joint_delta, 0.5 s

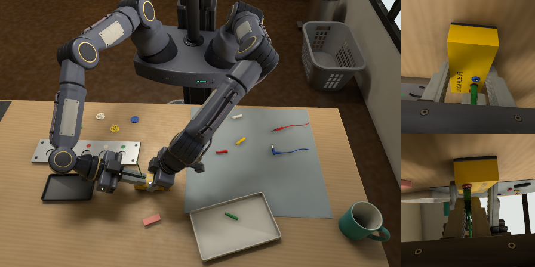R joints 10 76 11 36 29 82 70, 650 -67 50, -11 87 -49, -99 -13 0, 7. L joints -1 72 27 53 -20 55 -67, 638 -40 23, 3 -50 -86, 100 6 0, 43. Torso joints 475. Camera 1022 158 825, -58 -7 -81, -12 99 0

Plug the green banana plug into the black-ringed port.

R501498501503500497495510 L501499500503500499501518
